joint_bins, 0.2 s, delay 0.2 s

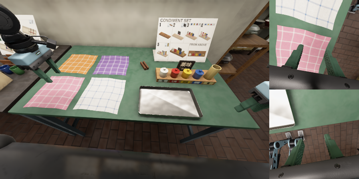R joints 116 83 -71 126 98 -103 40, 377 -392 160, 0 -1 -100, 7 -100 1, 48. L joints 121 68 -76 105 95 -105 -52, 476 392 179, -1 0 -100, -100 0 1, 51. Torso joints 363. Base. Head 4 52. Camera 204 5 457, 61 4 -79, 7 -100 0

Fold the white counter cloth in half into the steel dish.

127 110 129 130 127 127 132 112 126 125 127 128 126 131 129 117 128 128 128 128 128 128
